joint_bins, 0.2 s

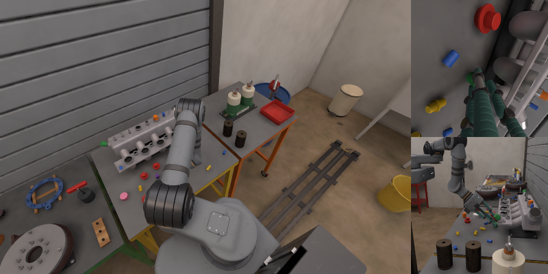R joints -33 79 73 120 -20 -68 -143, 597 -100 878, 74 0 -67, 33 87 37, 29. Torso joints 886. Base. Camera 2 121 1716, 52 -40 -76, -61 -79 0

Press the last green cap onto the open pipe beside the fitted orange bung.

129 143 115 152 119 122 117 2 128 128 128 128
